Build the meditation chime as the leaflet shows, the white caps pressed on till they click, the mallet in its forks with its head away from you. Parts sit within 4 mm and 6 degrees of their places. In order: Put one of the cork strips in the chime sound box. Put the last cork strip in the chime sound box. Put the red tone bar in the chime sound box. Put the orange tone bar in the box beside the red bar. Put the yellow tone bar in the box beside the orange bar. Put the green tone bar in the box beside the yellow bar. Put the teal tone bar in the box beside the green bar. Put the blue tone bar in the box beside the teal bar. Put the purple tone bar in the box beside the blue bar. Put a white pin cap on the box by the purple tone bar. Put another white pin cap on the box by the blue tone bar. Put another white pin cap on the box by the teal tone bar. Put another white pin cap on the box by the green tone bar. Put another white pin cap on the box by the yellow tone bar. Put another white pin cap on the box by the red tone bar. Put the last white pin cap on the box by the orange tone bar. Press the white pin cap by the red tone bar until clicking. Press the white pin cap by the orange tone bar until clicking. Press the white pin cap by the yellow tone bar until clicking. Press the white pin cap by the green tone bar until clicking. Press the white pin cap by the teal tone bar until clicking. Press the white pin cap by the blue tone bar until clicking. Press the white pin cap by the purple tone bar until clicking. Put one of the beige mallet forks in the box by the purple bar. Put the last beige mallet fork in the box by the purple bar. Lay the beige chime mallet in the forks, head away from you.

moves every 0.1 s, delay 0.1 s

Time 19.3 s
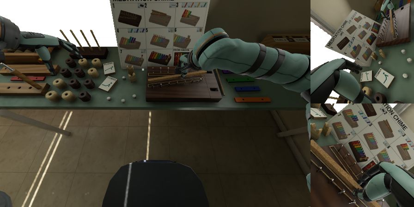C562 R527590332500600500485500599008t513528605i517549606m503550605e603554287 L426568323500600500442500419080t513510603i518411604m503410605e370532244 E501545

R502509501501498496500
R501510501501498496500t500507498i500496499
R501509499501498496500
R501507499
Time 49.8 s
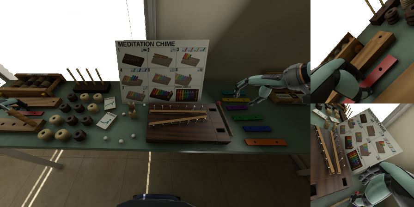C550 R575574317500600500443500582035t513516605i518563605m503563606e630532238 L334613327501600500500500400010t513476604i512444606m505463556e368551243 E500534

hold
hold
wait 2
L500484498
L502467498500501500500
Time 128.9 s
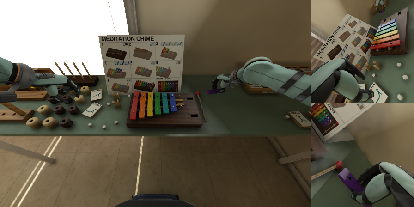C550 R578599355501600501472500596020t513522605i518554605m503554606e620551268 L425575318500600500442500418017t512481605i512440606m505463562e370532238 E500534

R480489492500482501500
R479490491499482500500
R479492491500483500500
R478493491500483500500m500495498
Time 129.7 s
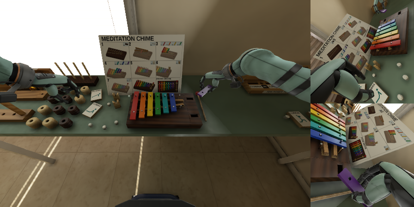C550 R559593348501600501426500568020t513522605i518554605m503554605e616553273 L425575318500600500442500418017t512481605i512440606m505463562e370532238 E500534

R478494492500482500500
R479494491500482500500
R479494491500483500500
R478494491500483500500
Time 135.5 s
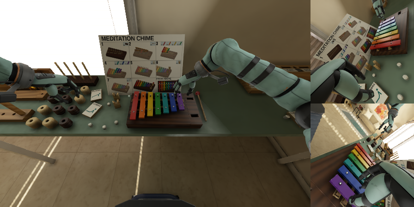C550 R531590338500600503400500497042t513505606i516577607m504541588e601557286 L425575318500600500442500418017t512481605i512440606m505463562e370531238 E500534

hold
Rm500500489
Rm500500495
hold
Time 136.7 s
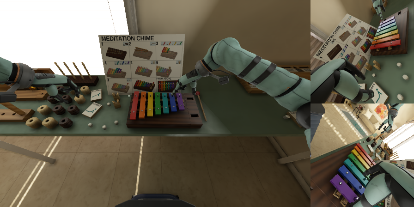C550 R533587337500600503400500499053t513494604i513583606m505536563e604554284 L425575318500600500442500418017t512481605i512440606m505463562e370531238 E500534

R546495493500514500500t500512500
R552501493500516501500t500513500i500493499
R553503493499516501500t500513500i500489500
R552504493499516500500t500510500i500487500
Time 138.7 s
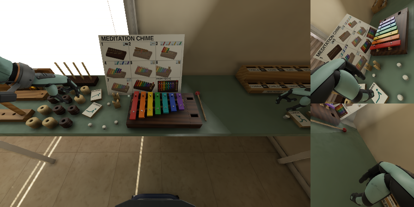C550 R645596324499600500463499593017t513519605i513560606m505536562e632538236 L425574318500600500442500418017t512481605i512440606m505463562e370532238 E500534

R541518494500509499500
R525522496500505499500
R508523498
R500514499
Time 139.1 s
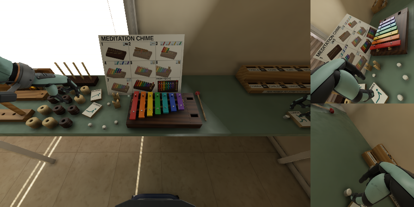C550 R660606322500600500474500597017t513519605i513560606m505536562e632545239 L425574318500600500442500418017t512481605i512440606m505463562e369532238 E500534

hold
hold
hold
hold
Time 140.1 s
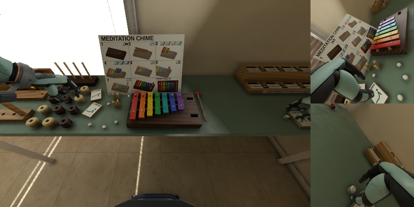C550 R659607322500600500474500597017t513519605i513560606m505536562e633546239 L425574318500600500442500418017t512481605i512440606m505463562e369532238 E500534

hold
R499506501
R499514502501500501500
R499514501
R500510499e500512502
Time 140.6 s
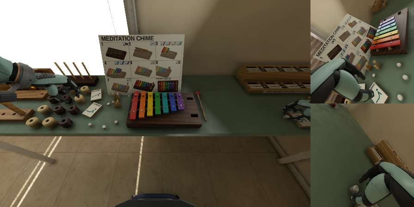C550 R659612323499600500474499597017t513519605i513560606m505536562e632549240 L425574318500600500442500418017t512481605i512440606m505463562e369532238 E500534

Re500509500
hold
R499498499
hold
Rt500503500i500496500
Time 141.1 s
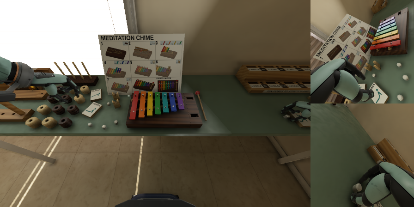C550 R659613323499600501474499597017t513519605i513560606m505536562e633551240 L425574318500600500442500418017t512481605i512440606m505463562e370531238 E500534

Rt500505500i500494500
Rt500505500
Rt500505500i500494500
Rt500504500i500494500
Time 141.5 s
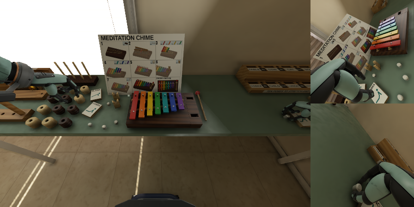C550 R659613323499600501474499597009t513524605i513554606m505536562e633551240 L425574318500600500442500418017t512481605i512440606m505463562e369531238 E500534

Rt500504500i500494500
Rt500504500i501493500
Rt500503499i501496498
Rt500507498i501492497m500500499
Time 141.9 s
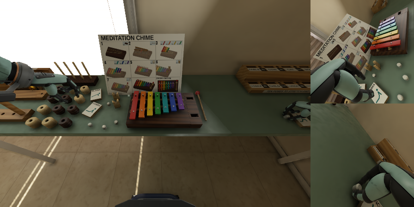C550 R659613323499600501474499597005t513525605i514550606m505536562e633551240 L425574318500600500442500418017t512481605i512440606m505463562e370531238 E500534

Rt501511496i502490495m500500497
Ri501490497
Rt501511497m500500497
Ri501490497m500500497
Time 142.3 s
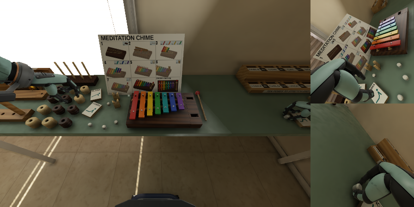C550 R659613323499600501474499597004t513527604i513549606m505537559e633551240 L425574318500600500442500418017t512481605i512440606m505463562e369531238 E500534

Ri502489496
hold
R499496499m500500497
R499482499
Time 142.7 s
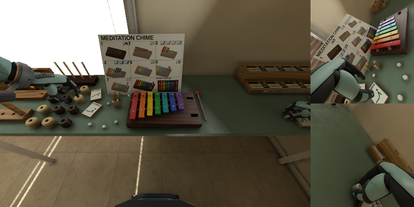C550 R659613323499600501474499597004t513526604i514549605m505537557e633551240 L425574318500600500442500418017t512481605i512440606m505463562e369531238 E500534

R496467499
R482462501m500500498
R466465504
R455476506
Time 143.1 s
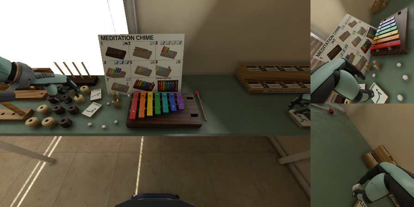C550 R652599324500600500474499597004t513526604i514549605m505537554e632540236 L425574318500600500442500418017t512481605i512440606m505463562e369531238 E500534

R449486508t502511497m500501499
R446491509
R446493508
R446493508
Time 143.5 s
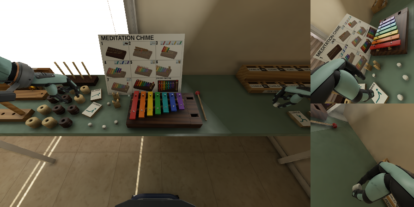C550 R629595328500600500474500597004t513526604i514549605m505538553e632535235 L425574318500600500442500418017t512481605i512440606m505463562e370531238 E500534

R446493508500500500500
R446493508
R447493508500500501500
R447494508
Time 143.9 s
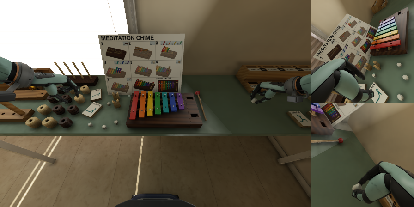C550 R605592332501600500474500597004t513526604i514549605m505538553e632539240 L425574318500600500442500418017t512481605i512440606m505463562e370531238 E500534

R446494509
R446493509
R447493508
R447494507
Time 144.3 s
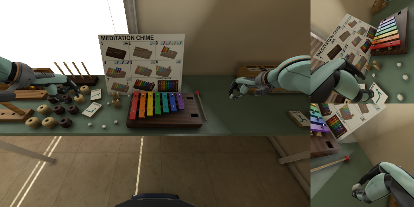C550 R581590337500600500474500597004t513526604i514549605m505538553e628548253 L425574318500600500442500418017t512481605i512440606m505463562e370531238 E500534

R447494508
R447494508
R447493508
R446493508
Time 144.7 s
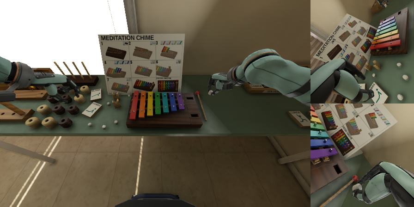C550 R557588341500600500475500597004t513526604i514549605m505538553e619553269 L425574318500600500442500418017t512481605i512440606m505463562e370531238 E500534

R447494508
R448498507
R452502507
R468511504
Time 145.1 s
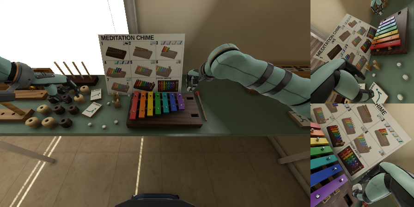C550 R534587345500600500475500597004t513526604i514549605m505538553e604556284 L425574318500600500442500418017t512481605i512440606m505463562e370531238 E500534

R485517501
R496512499500500500500
hold
R501499499
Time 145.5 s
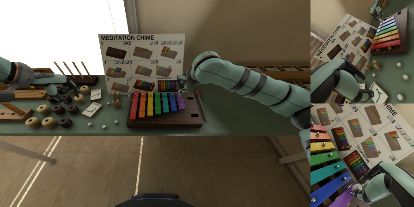C550 R530593345500600500475500597004t513526604i514549605m505538553e600559286 L425574317500600500442500418017t512481605i512440606m505463562e370531238 E500534

hold
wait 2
R502499499
hold
hold
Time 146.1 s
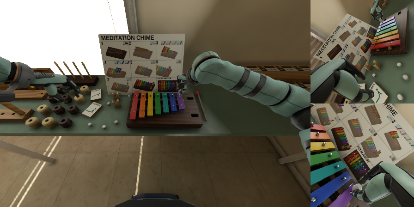C550 R530593345500600500475500597004t513526604i514549605m505538553e601559286 L425574317500600500442500418017t512481605i512440606m505463562e370531238 E500534

R501498499
Rt502511497i501491497
hold
R501500498501500500500
R502501498503500500500
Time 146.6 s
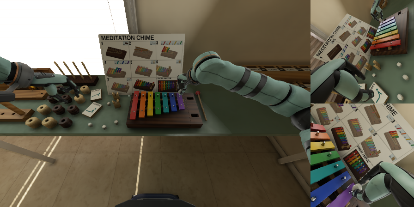C550 R530593345500600500474500597004t514526604i513549606m505538553e601559286 L425574317500600500442500418017t512481605i512440606m505463562e370531238 E500534

R502502498
R502503498
R501504498
R501504499501500500500
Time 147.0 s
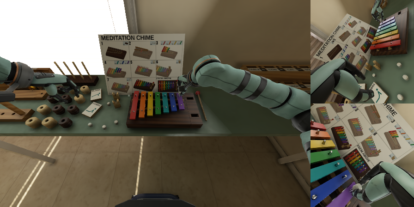C550 R531595345500600502475498597004t514526604i513549606m505538553e602561285 L425574318500600500442500418017t512481605i512440606m505463562e370531238 E500534

R501503499
R500503499
R500503499
hold
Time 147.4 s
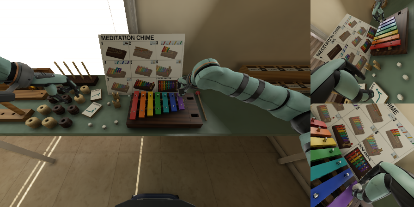C550 R531597345500600503474497597004t514527604i513549606m505538553e602562285 L425574318500600500442500418017t512481605i512440606m505463562e370531238 E500534

hold
Rt501508498i501493498 L504501498
R501499499500499501500t500503499i500497499 L509505498500501500500
Rt500499500i500501500 L512507498
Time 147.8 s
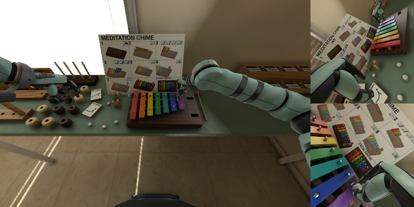C550 R531597345500600503474497597005t514526604i513549606m505538553e602562285 L426575317500600500442500419017t512481605i512440606m505463562e370532239 E500534

R501499499500501500500t500498500i500501500 L514508498500502500500
Rt500498500i500502500 L516510498500503500500
R500497499t500498500i500502500 L518512497500503500500
R500494499t500495500i500507500m500500501 L519512497500503500500
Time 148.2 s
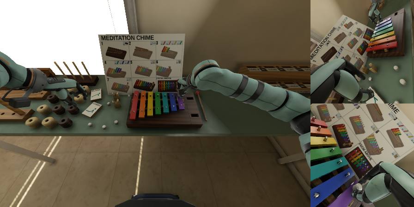C550 R531597345500600503475497597008t514524605i513551606m505538553e602562285 L432580317500600500439500421017t512481605i512440606m505463562e370536243 E500534

R501491499t500496500i500506500m500501503 L519512497501503500500
R501487499t499498500m500500504 L518512497501503500500
R502484498t499500500m500499507 L518512497500503500500
R509481494500498500500 L519512497500503500500
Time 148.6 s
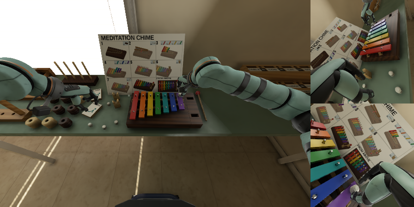C550 R531593345500600503475497597015t513521605i513558606m505538556e602559285 L440586316500600500436500423017t512481605i512440606m505463562e371542249 E500534

R518480488500497500500i500499500m500500503 L518513497500503500500
R530481481499494500500m500500502 L518513497500503500500
R538483475499491500500 L517513497500503500500
R541484473499490500500 L516514497500503500500
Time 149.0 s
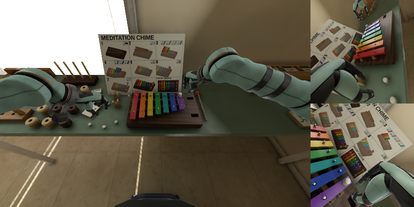C550 R541585339500600503468497595013t513521605i513557606m505537561e614554275 L448593315500600500432500427016t512481605i512440606m505463562e373548255 E500534

R542485474499490500500m500500501 L515515498500503500500
R542485474498490500500 L511516498
R541485474498490499500 L508516498501501500500
R540486474499491499500 L505514499
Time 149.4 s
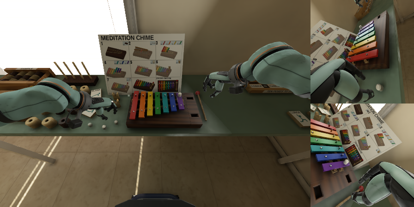C550 R559579327500600501454499589013t513521605i513557606m505537562e627545256 L454600315500600500430500429016t512481605i512440606m505463562e375554260 E500534

R539486475499491500500 L501512499
R532488480499493500500 L500510499
R523491485499496500500 L499508499
R512495492
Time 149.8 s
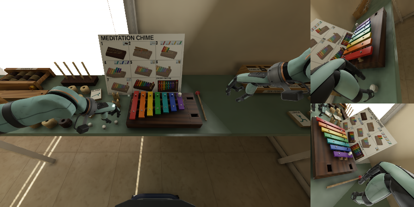C550 R574574318500600501444499583013t513521605i513557606m505537562e630533238 L455606315500600500429500429016t512481605i512440606m505463562e375558260 E500534

hold
R501499499
hold
L500500499
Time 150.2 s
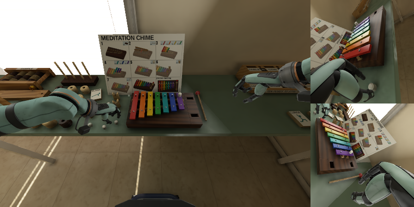C550 R576574317500600500443500582013t513521605i513557606m505537562e630532237 L454607315500600500429500429016t512481605i512440606m505463562e375558260 E500534

L500507499500501500500
R500498499 L500513500
L500513500
L500509500
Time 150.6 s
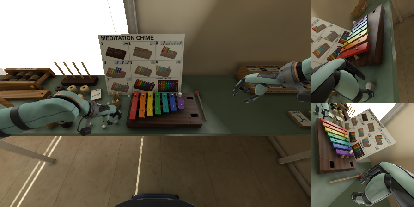C550 R576574317500600500443500582013t513521605i513557606m505537562e630532237 L455611315500600500429500430016t512481605i512440606m505463562e375561260 E500534

L500504499500500499500
hold
hold
hold
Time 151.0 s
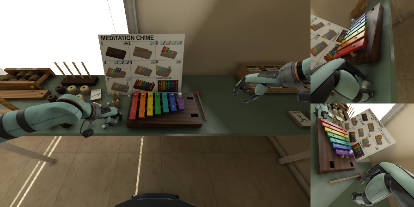C550 R576574317500600500443500582013t513521605i513557606m505537562e630532237 L455613315501600500429500430016t512481605i512440606m505463562e375562260 E500534

Lt500494500i500507500
hold
Lt500494500i500508500
Lt500494500i501508500
Lt500494500i501508500
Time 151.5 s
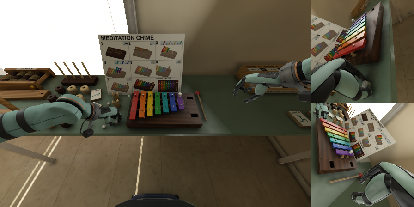C550 R576574317500600500443500582013t513521605i513557606m505537562e630532237 L455613315501600500429500430007t512475605i513448606m505463562e375562260 E500534

Lt500496499i501505499
Lt501495498i501507497
Lt501491497i502510496m500500498
Lt501488496i502512495m500500497
